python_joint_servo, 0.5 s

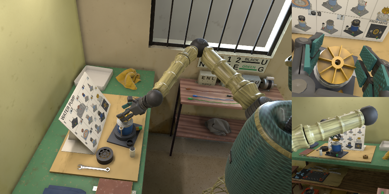R joints 109 48 70 124 50 72 89, 768 -155 193, 72 -4 -69, -5 -100 0, 68. Torso joints 627. Base. Camera 474 679 1065, 16 -75 -65, -97 -24 5
arm.servo_j([1.900, 0.840, 1.224, 2.160, 0.870, 1.251, 1.545])
arm.gripper.move(0.068)
torso.move(0.627)
base.move(0.000, 0.000, 0.000)

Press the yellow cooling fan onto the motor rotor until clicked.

arm.servo_j([1.880, 0.837, 1.211, 2.158, 0.840, 1.249, 1.568])
arm.gripper.move(0.059)
